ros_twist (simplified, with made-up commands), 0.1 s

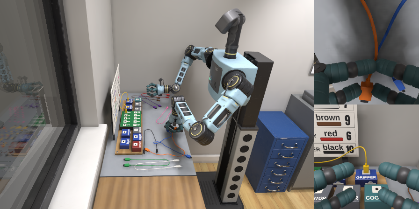R 494 -352 134, 100 -2 -6, -2 -100 2, 25, tips 19 -21 109, 19 21 109, -19 21 109, -19 -21 109. L 316 18 19, 0 0 -100, 96 -27 0, 0, tips 19 16 107, 19 3 106, -19 -13 109, -19 14 109. Base. Camera 524 1173 854, -7 -87 -48, -100 6 4

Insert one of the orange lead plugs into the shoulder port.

right_twist: {linear: {x: 0.000, y: 0.000, z: 0.000}, angular: {x: 0.00, y: 0.00, z: 0.00}}
right_gripper: {position: 0.026}
right_thumb: {thumb_x: 0.000, thumb_y: 0.000, thumb_z: 0.000}
right_index: {index_x: 0.000, index_y: 0.000, index_z: 0.000}
right_middle: {middle_x: 0.000, middle_y: 0.000, middle_z: 0.000}
right_ring: {ring_x: 0.000, ring_y: 0.000, ring_z: 0.000}
left_twist: {linear: {x: 0.000, y: 0.000, z: 0.016}, angular: {x: 0.00, y: 0.00, z: 0.00}}
left_gripper: {position: 0.000}
left_thumb: {thumb_x: 0.000, thumb_y: 0.000, thumb_z: 0.000}
left_index: {index_x: 0.000, index_y: 0.000, index_z: 0.000}
left_middle: {middle_x: 0.000, middle_y: 0.000, middle_z: 0.000}
left_ring: {ring_x: 0.000, ring_y: 0.000, ring_z: 0.000}
cmd_vel: {linear: {x: 0.000, y: 0.000}, angular: {z: 0.00}}
